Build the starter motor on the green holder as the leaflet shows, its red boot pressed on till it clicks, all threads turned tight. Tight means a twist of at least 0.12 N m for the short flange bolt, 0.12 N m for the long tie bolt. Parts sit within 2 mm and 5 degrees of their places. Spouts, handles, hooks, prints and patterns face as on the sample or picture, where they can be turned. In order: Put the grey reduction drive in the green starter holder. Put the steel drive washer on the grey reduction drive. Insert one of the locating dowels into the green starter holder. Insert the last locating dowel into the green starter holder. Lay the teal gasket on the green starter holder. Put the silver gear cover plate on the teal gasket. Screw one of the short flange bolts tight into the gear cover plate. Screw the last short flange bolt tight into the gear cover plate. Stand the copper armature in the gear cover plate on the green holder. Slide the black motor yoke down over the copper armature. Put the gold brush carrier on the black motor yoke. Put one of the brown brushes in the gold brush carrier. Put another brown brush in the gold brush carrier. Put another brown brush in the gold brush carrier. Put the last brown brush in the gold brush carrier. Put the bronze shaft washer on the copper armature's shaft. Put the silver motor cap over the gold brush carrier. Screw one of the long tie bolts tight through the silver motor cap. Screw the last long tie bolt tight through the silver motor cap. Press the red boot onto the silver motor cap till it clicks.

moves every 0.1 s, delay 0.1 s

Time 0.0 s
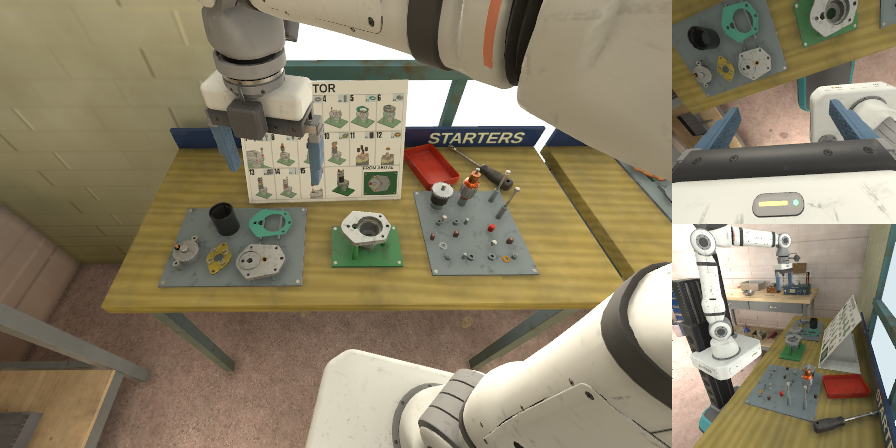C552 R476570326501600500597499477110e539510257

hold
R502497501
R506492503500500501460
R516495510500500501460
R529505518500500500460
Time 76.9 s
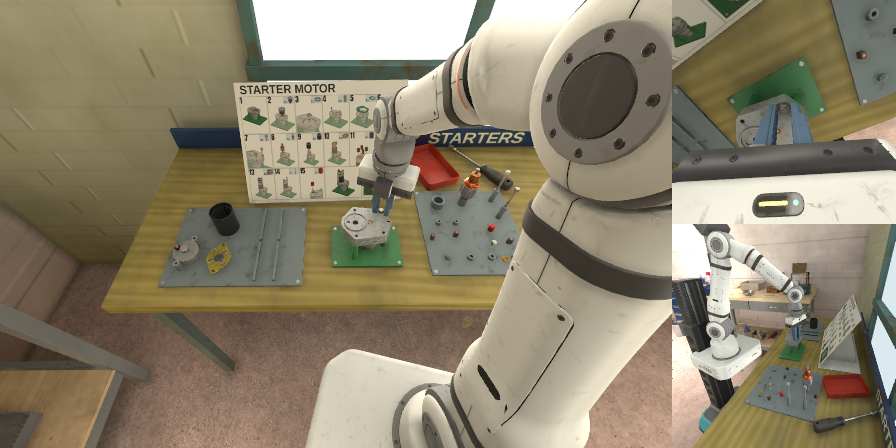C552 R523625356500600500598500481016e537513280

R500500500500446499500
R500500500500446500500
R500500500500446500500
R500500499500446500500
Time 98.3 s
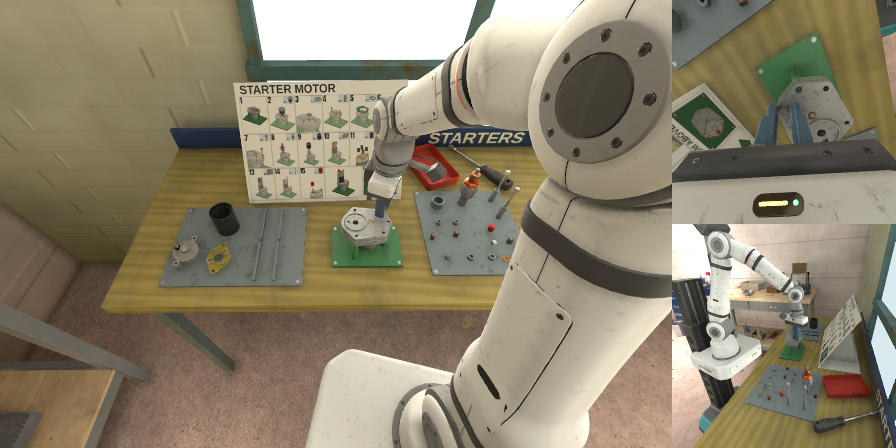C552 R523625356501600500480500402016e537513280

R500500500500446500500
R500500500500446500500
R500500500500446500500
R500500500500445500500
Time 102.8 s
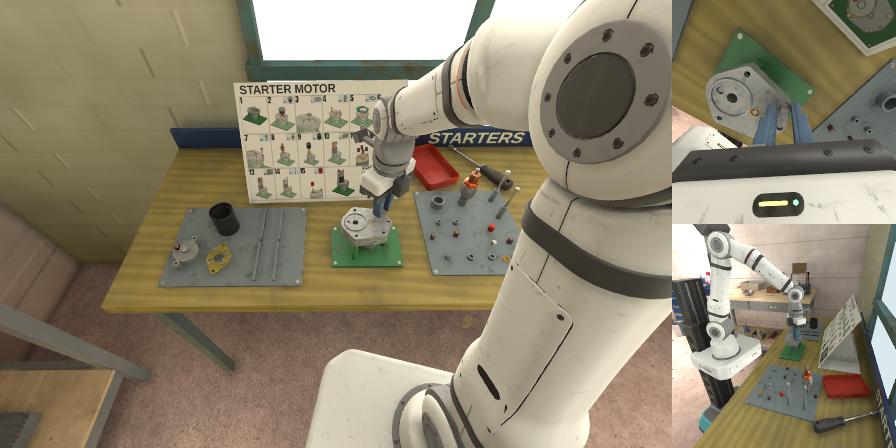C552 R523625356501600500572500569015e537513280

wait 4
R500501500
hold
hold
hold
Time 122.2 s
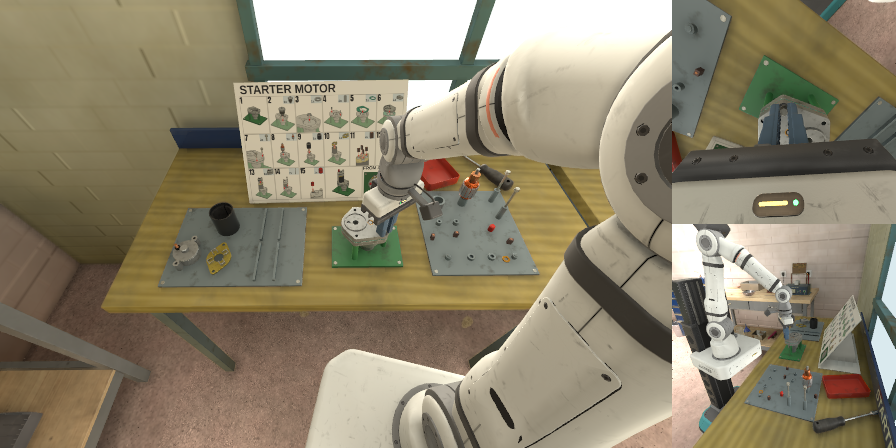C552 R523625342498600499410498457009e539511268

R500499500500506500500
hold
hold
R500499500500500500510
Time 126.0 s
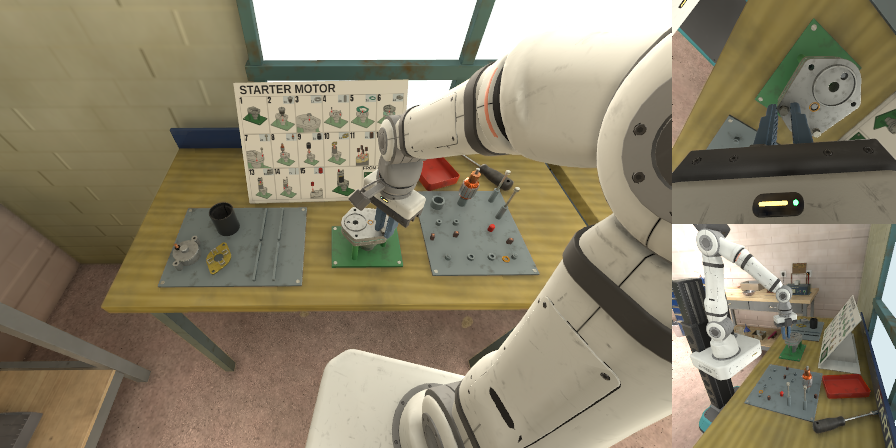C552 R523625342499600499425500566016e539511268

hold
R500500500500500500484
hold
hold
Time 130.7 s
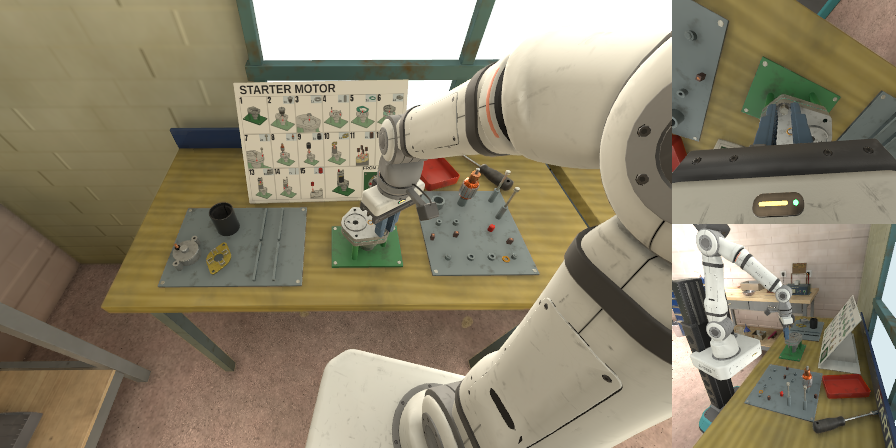C552 R523625342498600500428499431016e539511268

R500500500501446500500
R500500500501446500500
R500500500501446500500
R500500500501446500500
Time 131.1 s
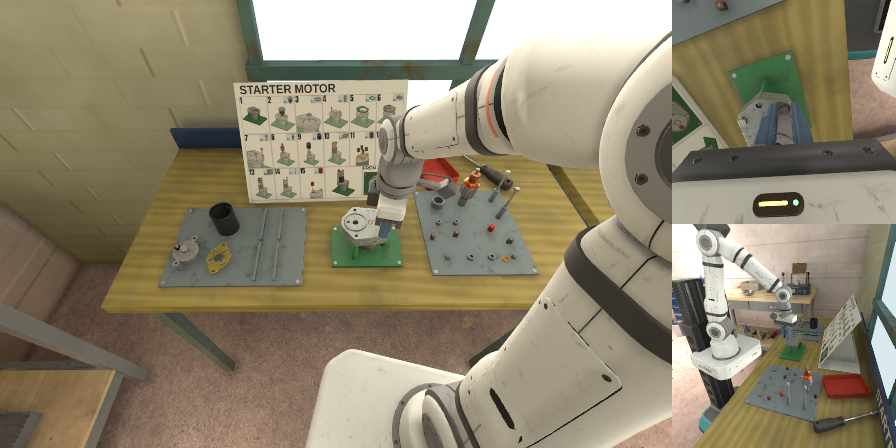C552 R523625342499600500500500400016e539511268

R500500500501446500500
R500500500501446500500
R500500500501445500500
R501500500501445500500
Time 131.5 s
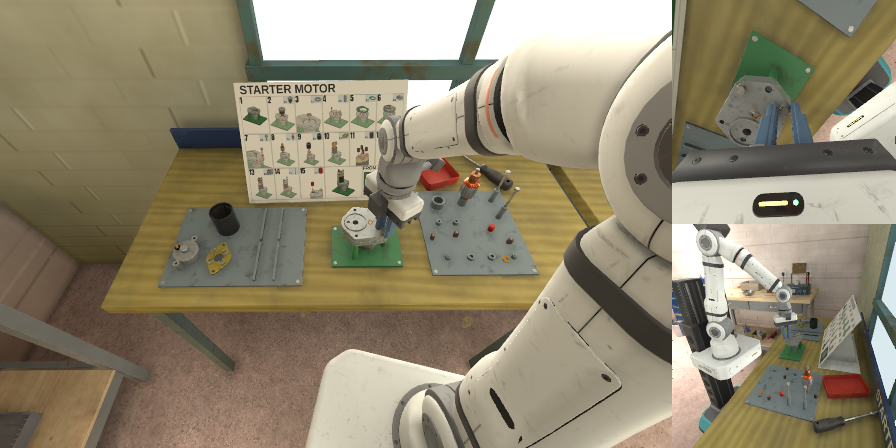C552 R523625342499600500572501431016e539511268

R501499500501446500500
R500499500501446500500
R500500500501446500500
R500500499501446500500
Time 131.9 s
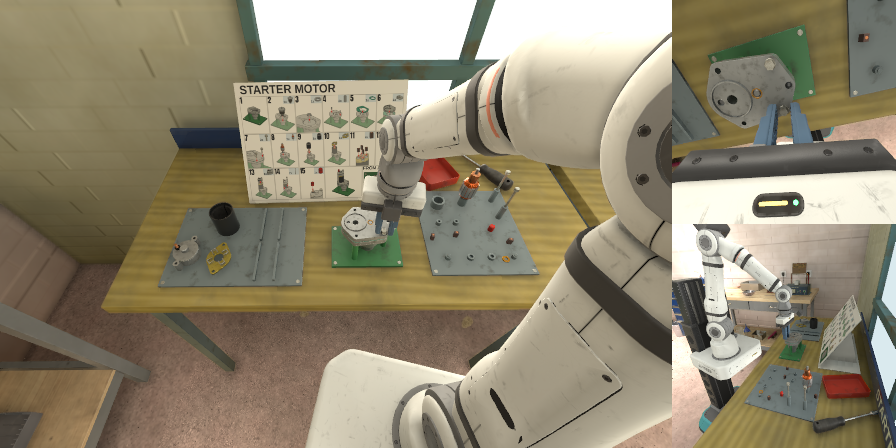C552 R524625342498600500600502504016e539511268

R500500500501446500500
R500500500501446500500
R500500500501446500500
R500500500501446500500
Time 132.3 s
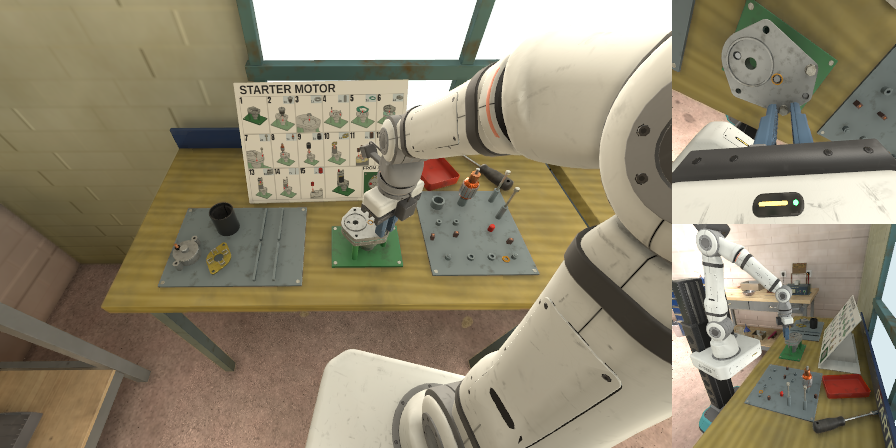C552 R524625342498600499567502575016e539511268

R500500500501446500500
R500500500501446500500
R500499500501446500500
R500499500501445500500
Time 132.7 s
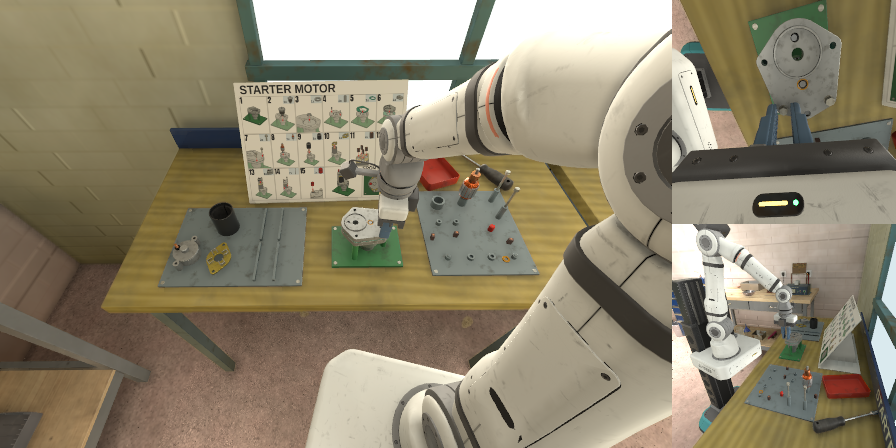C552 R524625342498600499493501600016e539511268

R500500500501445500500
R500500500501446500500
R500500499501458500500
R500500499501479500500
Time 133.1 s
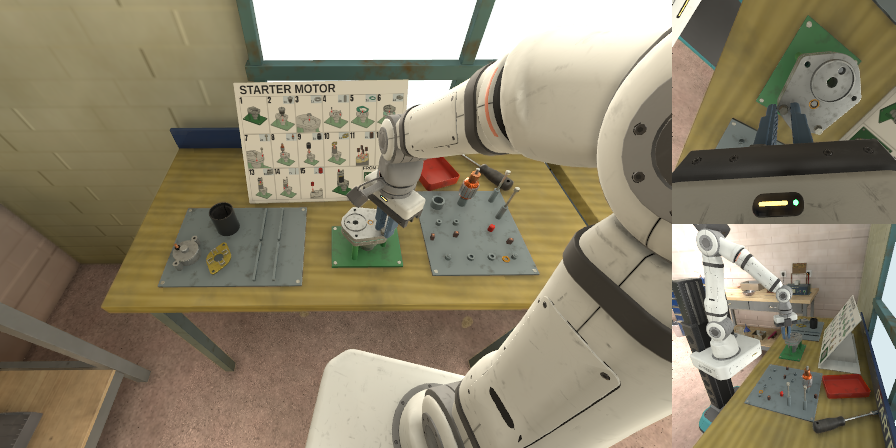C552 R524625342499600499427500568016e539511268

R500500500
hold
R500500500500501500484
hold
hold
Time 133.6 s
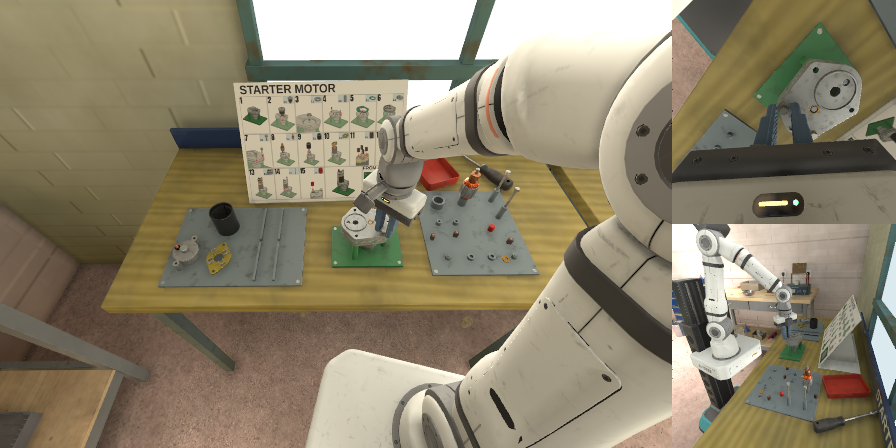C552 R524625342499600499424499565015e539511268

hold
hold
hold
R500500500500512500500
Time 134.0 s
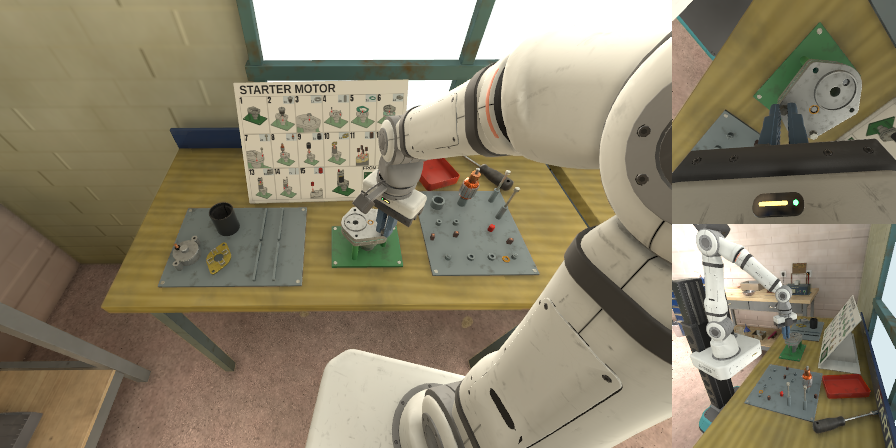C552 R523625342499600500424499565009e539511268

R500500500499533500500
R500500500499548500500
R500500500499553500500
R500499500499554500500
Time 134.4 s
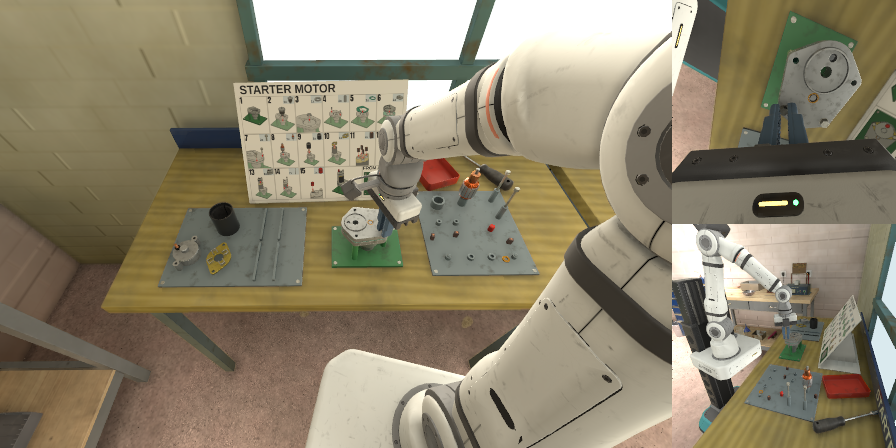C552 R523625342499600500476500597009e539511268

R500499500498554500500
R500499500498554501500
R500499500499555500500
R500499500499555500500
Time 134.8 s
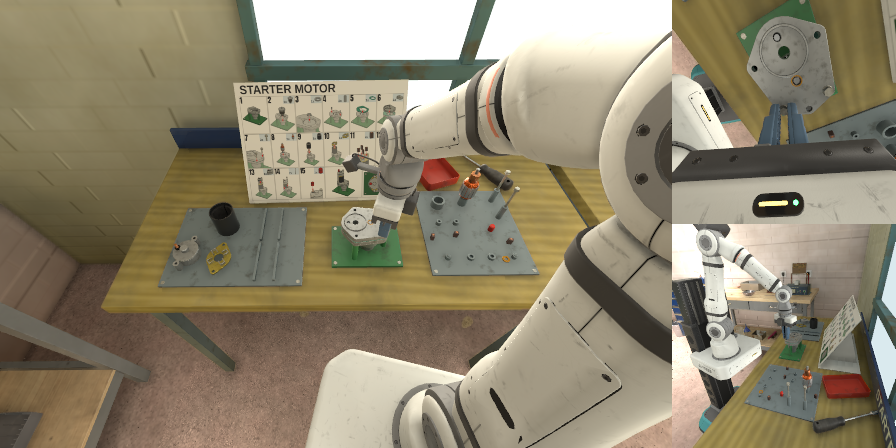C552 R523625342498600500553501585009e539511268

R500499500499554500500
R500499500499554500500
R500499500498554500500
R500499500498554500500
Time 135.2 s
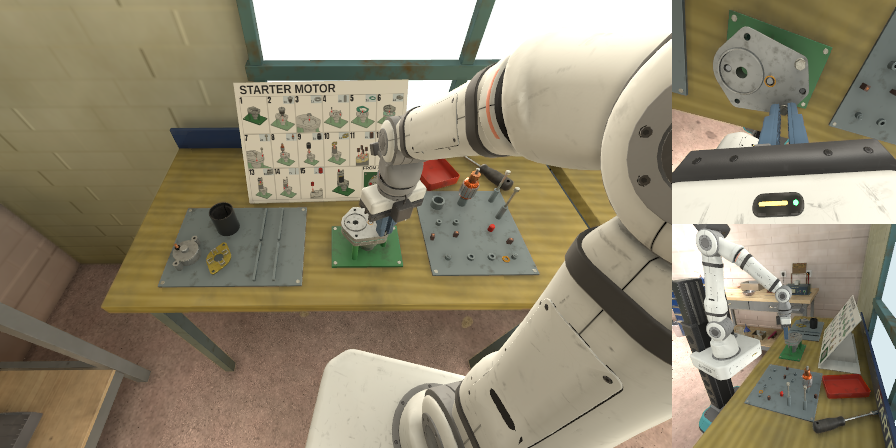C552 R523625342499600500598501520009e539511268

R500499500499554500500
R500499500499554500500
R500499500499555500500
R500499500499555500500
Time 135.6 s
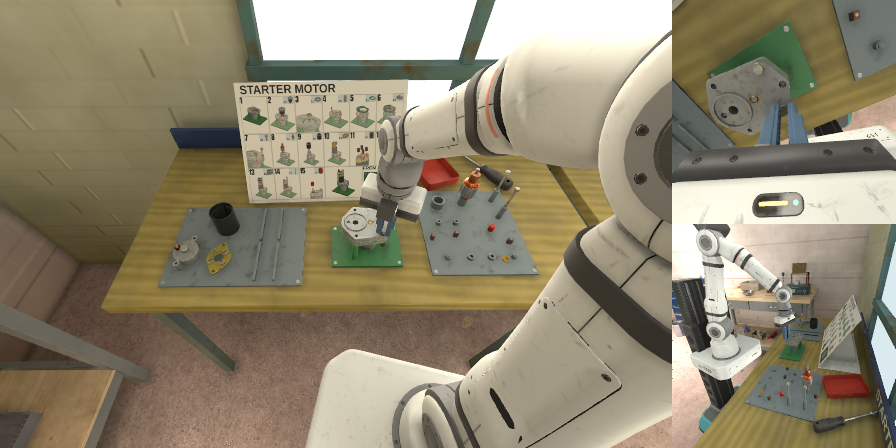C552 R523625342499600499582501443009e539511268

R500499500499554500500
R500499500499554500500
R500499500499554500500
R500499500499554500500
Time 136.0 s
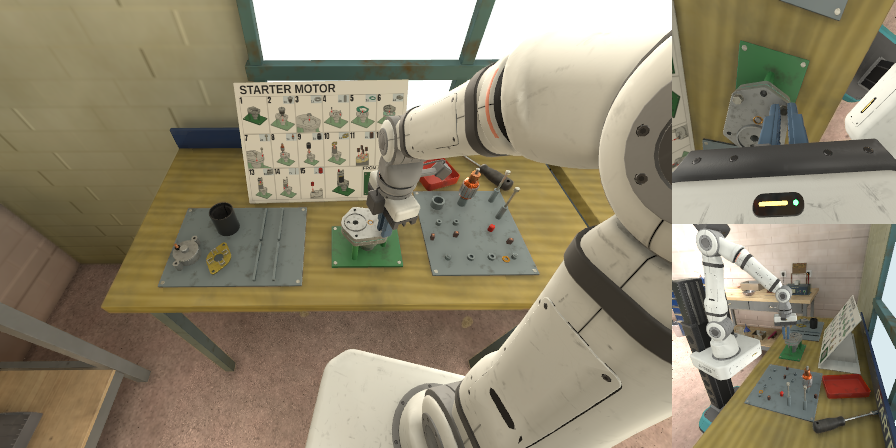C552 R523625342499600500516500401009e539511268

R500499500499554500500
R500499500499555500500
R500499500499555500500
R500499500499554500500
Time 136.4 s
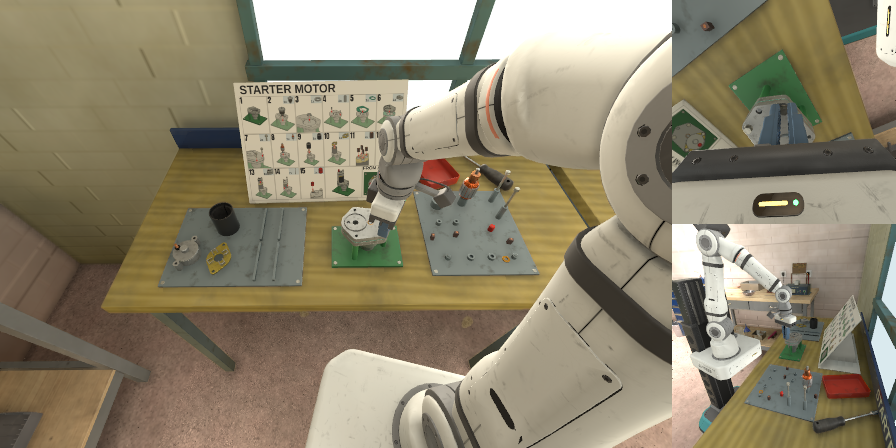C552 R523625342499600500440499420009e539511268

R500499500499554500500
R500499500499542500500
R500499500499521500500
hold
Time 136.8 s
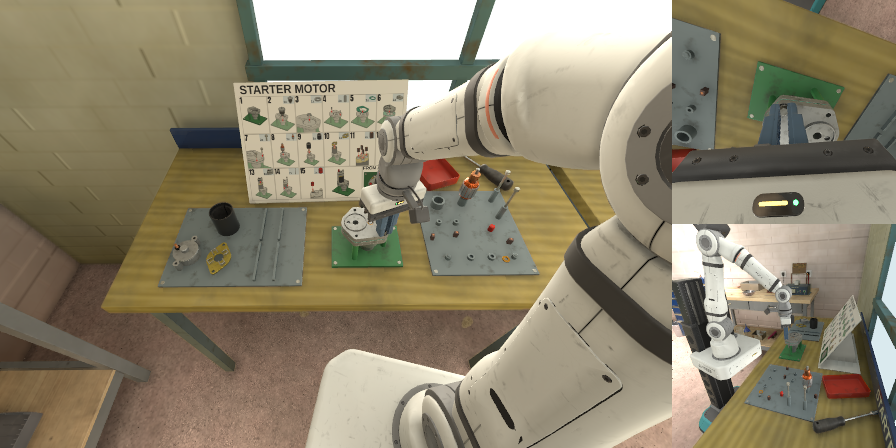C552 R523625342499600500406499466009e539511268

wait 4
R500498500
hold
hold
R500498500500500500510
R500498500500500500507
hold
